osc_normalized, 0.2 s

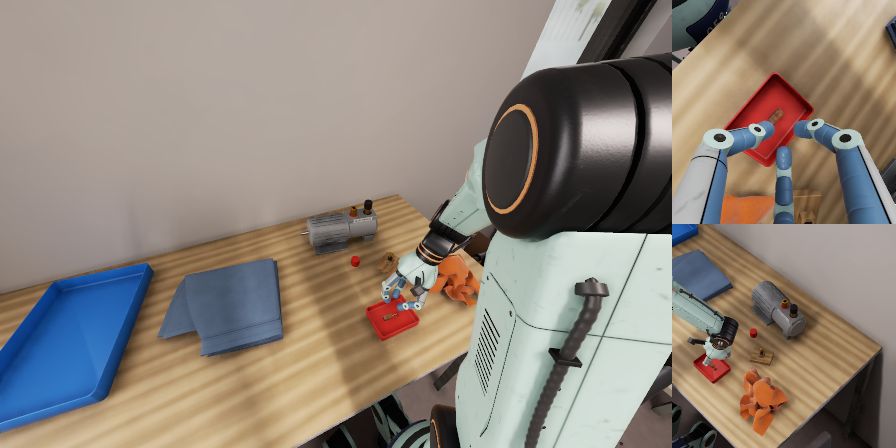R 237 -146 78, 7 38 -92, 100 3 9, 26, tips 0 -21 146, 18 10 146, -18 10 146. Base. Head -34 40. Camera 54 163 608, 64 -42 -64, -55 -83 0

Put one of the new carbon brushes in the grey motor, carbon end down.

[0.173, -0.150, 0.063, -0.118, -0.017, 0.088, 0.72, 0.000, 0.013, 0.000, -0.014, -0.006, 0.000, 0.014, -0.006, 0.000, 0.000, 0.000, 0.000, 0.000, 0.000]
